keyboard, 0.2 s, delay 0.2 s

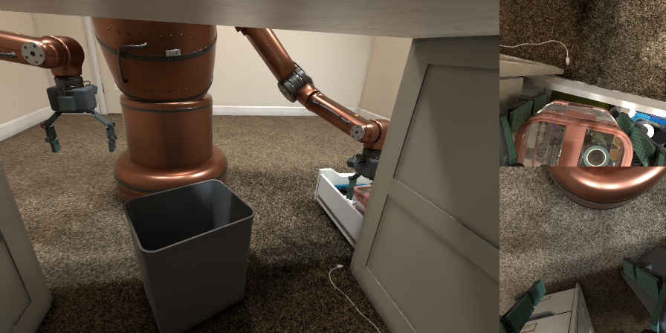R -472 295 714, 0 100 1, 99 0 17, 138. L 406 480 759, -4 99 -11, -13 10 99, 132. Camera 660, 2 41 91, 100 -5 0

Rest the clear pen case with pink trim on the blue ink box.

L> a6 f2 w27 i1 q1 x9
